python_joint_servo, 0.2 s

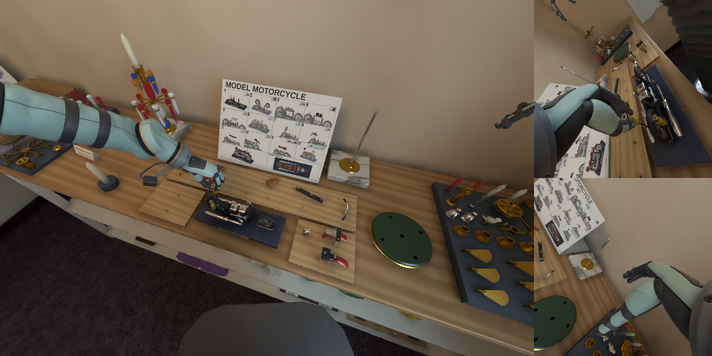R joints -18 90 57 114 124 -101 52, 377 -456 1149, 0 0 -100, 100 0 0, 81, tips 13 -10 103, 18 89 104, 3 90 105. L joints 114 58 -131 102 -13 32 74, 468 136 917, 4 -6 -100, 2 100 -6, 4, tips 13 -29 104, 21 -46 105, 6 -45 106. Torso joints 243. Base. Head -2 44. Camera 139 -4 1363, 62 -2 -78, -3 -100 0
right.servo_j([-0.314, 1.574, 0.988, 1.988, 2.158, -1.767, 0.908])
right.gripper.move(0.081)
right.move_thumb(0.013, -0.010, 0.103)
right.move_index(0.018, 0.089, 0.104)
right.move_middle(0.003, 0.090, 0.105)
left.servo_j([1.982, 1.019, -2.278, 1.779, -0.222, 0.550, 1.286])
left.gripper.move(0.004)
left.move_thumb(0.013, -0.029, 0.104)
left.move_index(0.021, -0.046, 0.105)
left.move_middle(0.006, -0.045, 0.106)
torso.move(0.243)
base.move(0.000, 0.000, 0.000)
head.move(-0.034, 0.769)

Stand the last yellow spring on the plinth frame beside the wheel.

right.servo_j([-0.314, 1.573, 0.987, 1.988, 2.157, -1.766, 0.907])
left.servo_j([2.028, 0.956, -2.333, 1.751, -0.234, 0.577, 1.342])
left.gripper.move(0.000)
left.move_thumb(0.013, -0.034, 0.102)
left.move_index(0.020, -0.044, 0.104)
left.move_middle(0.005, -0.040, 0.104)
head.move(-0.033, 0.769)
